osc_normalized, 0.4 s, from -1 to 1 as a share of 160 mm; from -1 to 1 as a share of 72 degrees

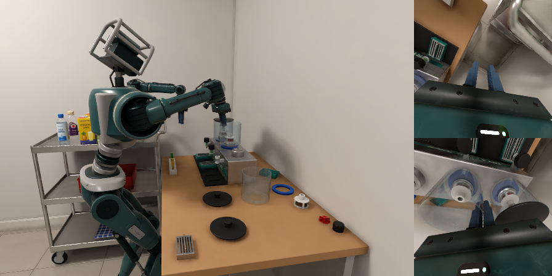R 576 -11 242, 25 2 -97, -9 100 0, 5. L 458 314 212, -1 0 -100, 1 100 0, 22. Base. Camera -182 -1109 504, 49 83 -25, 86 -51 0

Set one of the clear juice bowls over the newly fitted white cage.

[0.004, -0.001, -0.051, 0.000, 0.000, 0.000, 1.00, 0.000, 0.000, 0.000, 0.000, 0.000, 0.000, 0.60, 0.000, 0.000, 0.000]
